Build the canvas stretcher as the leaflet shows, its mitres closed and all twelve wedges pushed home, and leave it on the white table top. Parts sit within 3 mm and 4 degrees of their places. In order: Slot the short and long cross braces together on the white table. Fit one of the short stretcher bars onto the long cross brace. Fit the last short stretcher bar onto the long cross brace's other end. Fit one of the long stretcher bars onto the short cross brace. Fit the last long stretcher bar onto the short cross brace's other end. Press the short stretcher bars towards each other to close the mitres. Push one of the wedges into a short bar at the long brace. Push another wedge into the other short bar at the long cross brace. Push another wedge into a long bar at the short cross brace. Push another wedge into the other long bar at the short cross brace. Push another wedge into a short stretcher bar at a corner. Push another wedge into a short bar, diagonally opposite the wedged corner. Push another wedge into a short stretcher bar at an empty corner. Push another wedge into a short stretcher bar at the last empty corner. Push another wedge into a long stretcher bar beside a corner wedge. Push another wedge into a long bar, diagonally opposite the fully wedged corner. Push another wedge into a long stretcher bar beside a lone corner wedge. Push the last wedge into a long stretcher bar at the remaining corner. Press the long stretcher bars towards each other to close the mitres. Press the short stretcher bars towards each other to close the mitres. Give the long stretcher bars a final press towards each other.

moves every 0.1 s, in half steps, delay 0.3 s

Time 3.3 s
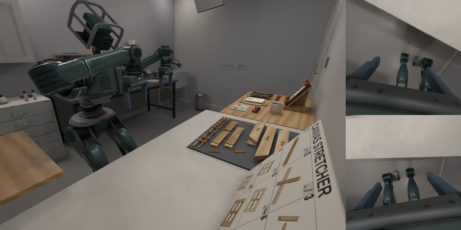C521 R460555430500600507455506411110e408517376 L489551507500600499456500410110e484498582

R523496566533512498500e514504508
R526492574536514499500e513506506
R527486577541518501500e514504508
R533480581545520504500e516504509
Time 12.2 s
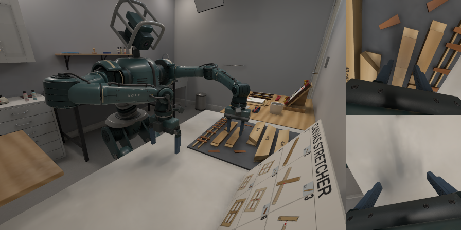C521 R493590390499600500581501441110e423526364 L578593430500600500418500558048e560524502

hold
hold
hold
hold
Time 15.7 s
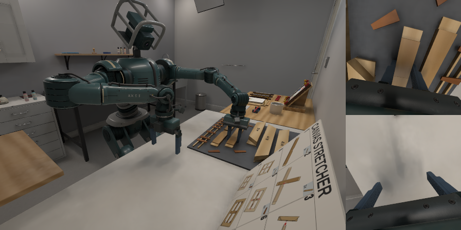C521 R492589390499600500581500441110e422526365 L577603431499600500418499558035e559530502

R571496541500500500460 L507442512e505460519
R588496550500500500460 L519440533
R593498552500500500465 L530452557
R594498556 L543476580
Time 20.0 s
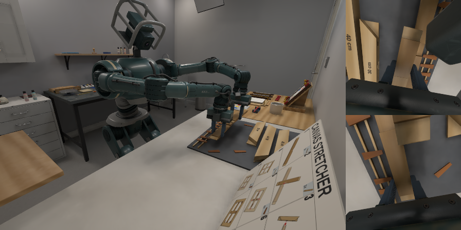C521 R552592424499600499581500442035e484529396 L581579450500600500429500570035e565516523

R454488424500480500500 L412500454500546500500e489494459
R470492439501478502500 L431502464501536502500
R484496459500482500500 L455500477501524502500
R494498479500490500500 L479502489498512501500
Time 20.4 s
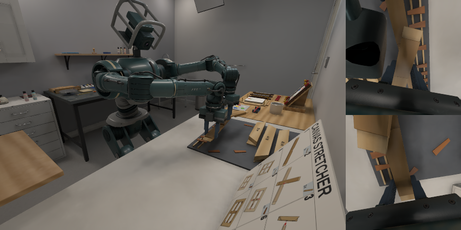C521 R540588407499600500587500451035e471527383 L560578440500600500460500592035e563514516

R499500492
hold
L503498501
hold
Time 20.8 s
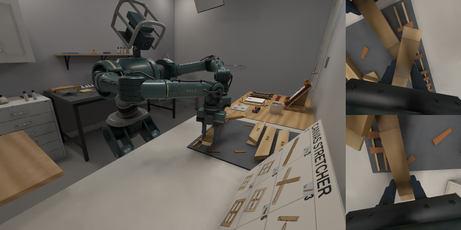C521 R539587403499600500590501457035e468526380 L556578437500600500467500595035e562514512

hold
L500500500 B499498496
B498492484
B496485467
B493478450
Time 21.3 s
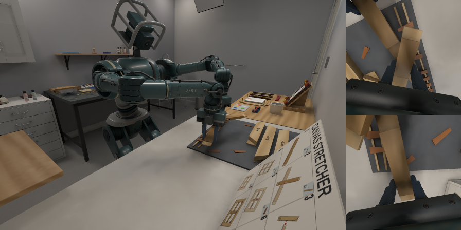C521 R539587403499600500590501457035e468527380 L556578438500600499467500594035e562514512

L497498499502500499500 B491472438
B491470432
B491470431
B491472436
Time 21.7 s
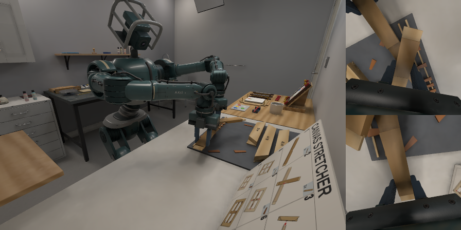C521 R523588389499600500585501447035e446527373 L543578422499600500477500597035e556514492

B492476447
L500500500 B495483462
B498491479
hold
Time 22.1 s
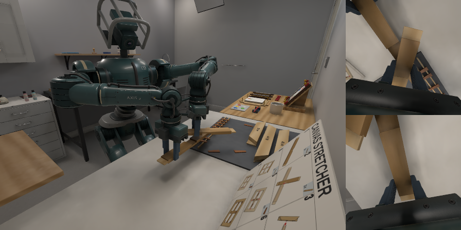C521 R487587368499600500572501431035e413527368 L514577395500600500498500600035e543514464

hold
hold
hold
hold
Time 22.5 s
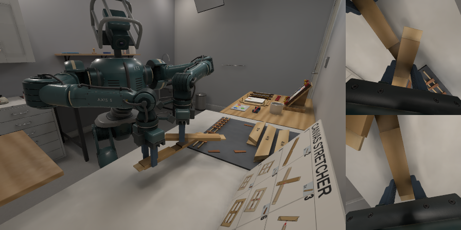C521 R481587365499600500570501428035e407527368 L509578391500600500502500600035e540514459

hold
R497500499 L497500499500502500500
R486500490500498500500 L482500498500508500500
R471502479500494500500 L464498495500516500500
R447504462500488500500 L433498492500532500500
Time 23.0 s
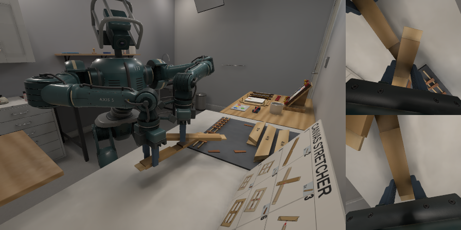C521 R481587365499600500570501428035e407527368 L509578391500600500502500600035e540514459

R427506449502484499500 L408500488500544500500
R418514442502484499500 L391504488500552500500e451498450
R418524443500484500500e429506493 L388510487500552500500e447500450
R436538456500486500500 L399524487498548501500e447512452
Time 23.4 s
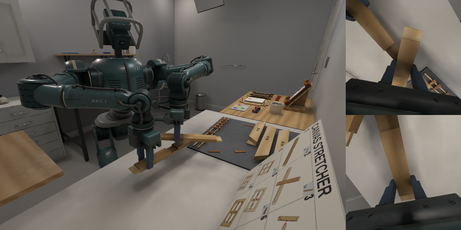C521 R473588359499600500574501433035e397527365 L499578390499600500518500598035e535515453

R459548471500492500500 L417538489498540501500e455522460
R479558484500496500500 L446554493500526500500e468528472
R493556494 L473560495500514500500
R500546500 L491562499
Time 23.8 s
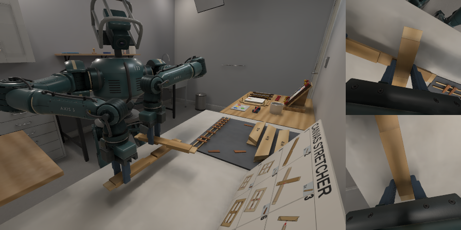C521 R458596348499600501581501441035e386530364 L475582387500600500554500584035e524517443

R503532501 L496558501
R503516501 L500546500
R500508500 L500530500
L502514499
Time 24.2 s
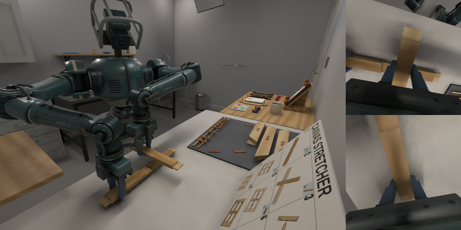C521 R457605348499600500581501442035e386535364 L472593387500600500559500580035e522524441

hold
L500500500
hold
L500500500499500498500
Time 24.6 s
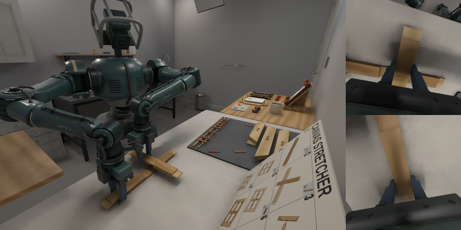C521 R457606348499600501581501442035e386535365 L472599387500600500559500581035e522526440

L499506498503500490500
L497514499504500483500
L496516500504502483500
L499514498504502488500
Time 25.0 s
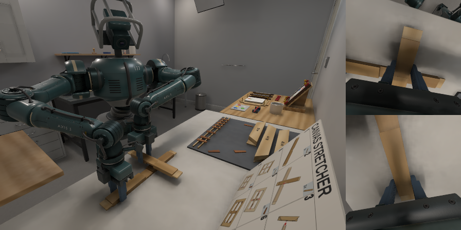C521 R457606348499600501581501442035e386535365 L472599387501600500559500581035e520526439

L502510499
L502508499
L504504499
L505504496
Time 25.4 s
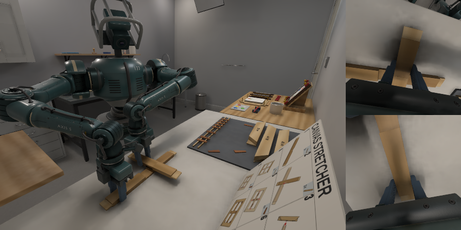C521 R457606348499600501581501442035e386535364 L471602386511599503559491580035e515527436

L502504493503498503500
L497504493505498507500
L492502490505500507500
L489502489505500507500
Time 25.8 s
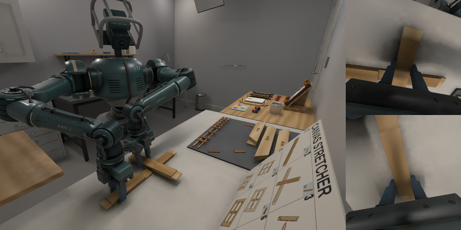C521 R457606348499600501581501441035e386535365 L472603386511599503559491580035e515528436

L485502484504500505500e481504490
L484502480e474502488
L483504479
L481504479
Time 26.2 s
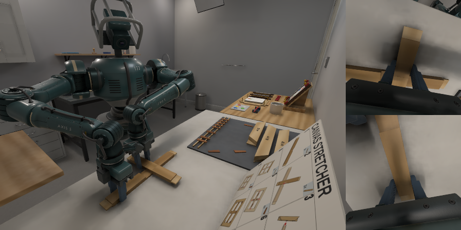C521 R457606348499600500581501441035e386535364 L470604384506600507559491580035e513529435

L485504484
L491504488
L495504493497500503500
L496504495495500504500
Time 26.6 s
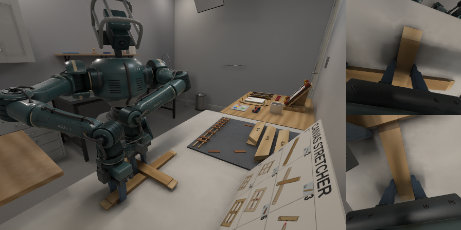C521 R457606348499600501581501442035e386535364 L467604379506600508559490580035e507531433

L499504498491500505500
L500506500490500506500
L500506500491500505500
L503506501495500504500
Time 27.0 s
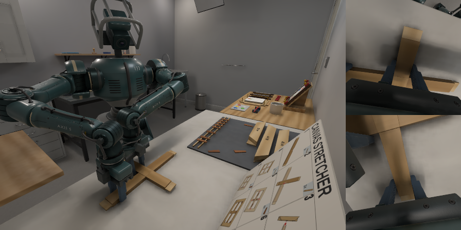C521 R456606347499600500581501442035e386535365 L466605378504600506559493580035e508531433

hold
hold
hold
L500500500500500500500
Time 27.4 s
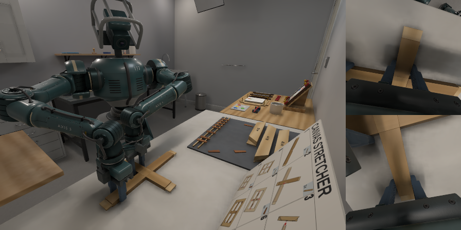C521 R457606348499600500581501442035e386535364 L466605378500600500559500581035e512531435

hold
hold
hold
R500500500500500500515 L500500500500500500515
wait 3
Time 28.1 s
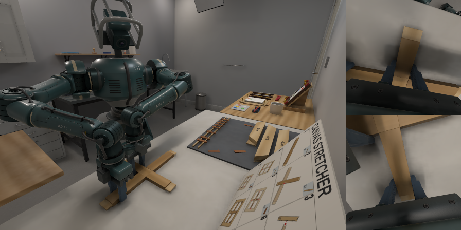C521 R457606348499600500581501442038e386535365 L466605378500600500559500581039e512531435

hold
R500496500 L502500499
R500486500 L503492501
R503468501 L503472501
R501452502 L505452502
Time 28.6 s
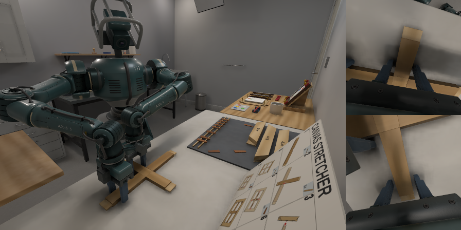C521 R457606348499600500581501442050e386535364 L466605378500600500559500580050e512531435

R500446500 L513438506500496500500
R499454498 L528436513500490500500
R500470500 L556446524500482500500e550462530
R500486500 L579460534500476500500e566464543
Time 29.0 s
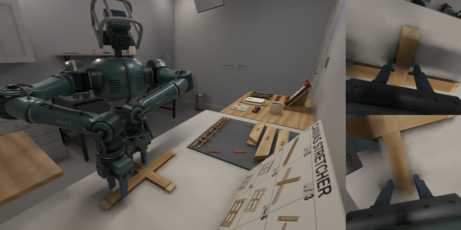C521 R457599348499600500581501442050e385532364 L467599379500600500559500581050e514527436

L595476541503470501500
R500500500 L603490544503468501500
L605498545500466500500
L606500547500468500500e564490567
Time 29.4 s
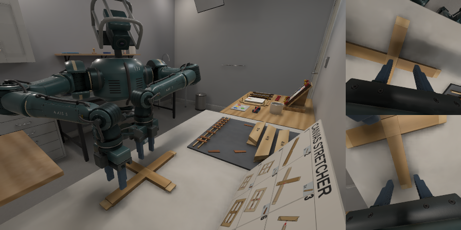C521 R457593348499600501581501442050e385530364 L479588384500600500547500588050e527520444

L606500547502468499500
L605500545502466499500
L605502545500466500500
L606502547500466500500e544502575
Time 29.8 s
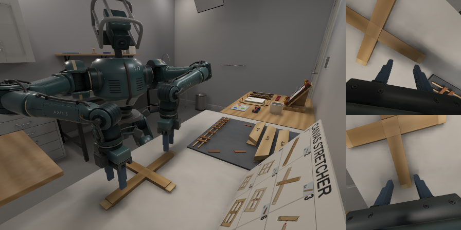C521 R457594348499600501581501442050e385530364 L504587395500600500523500597050e541519459

L606500547500466500500e536498572
L605498545502468499500e529496570
L605500545502468499500
L607500545500466500500
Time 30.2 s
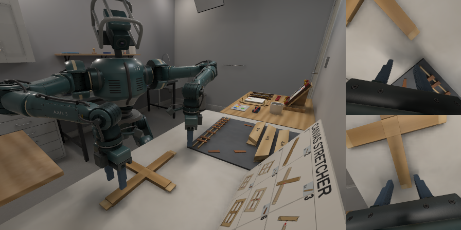C521 R457593348499600501581501442050e385530364 L526587405499600500498500600050e550519475

L605500545500466500500
L605500545502468499500e512504549
L605500545501468497500e509500546
L606500547499466498500e508502542
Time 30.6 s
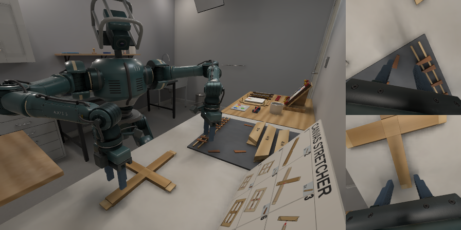C521 R457593348499600501581501442050e385530364 L548588414499600500474500597050e555521488

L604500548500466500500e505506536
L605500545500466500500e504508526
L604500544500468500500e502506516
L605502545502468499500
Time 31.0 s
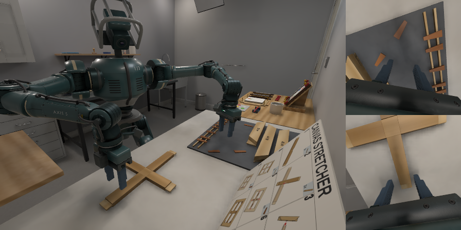C521 R457594348499600501581501442050e385530364 L567588423499600500454500589050e556521497

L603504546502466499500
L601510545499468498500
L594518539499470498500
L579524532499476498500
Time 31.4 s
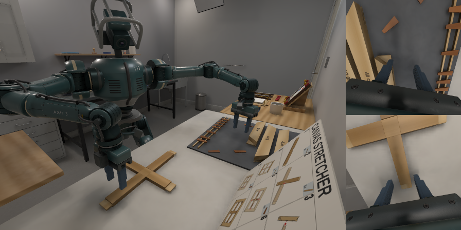C521 R457593348499600500581501442050e385530364 L589588432499600500435499576050e556523498

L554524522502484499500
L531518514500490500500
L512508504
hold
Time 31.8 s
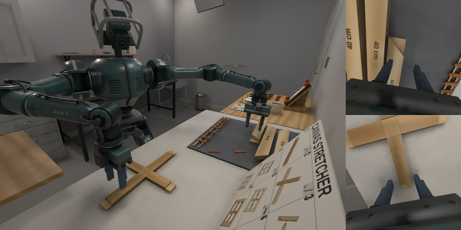C521 R457594348499600501581501442050e385530364 L607592440499600500421499561050e556528493

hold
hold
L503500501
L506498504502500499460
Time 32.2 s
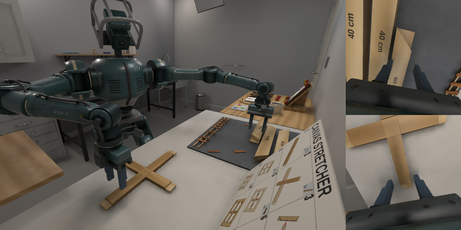C521 R457594348499600501581501442050e385530364 L610593441498600500419499559050e556529492

L509498507502500499460
L511498513499500498460
L515498516499500498461
L517498517
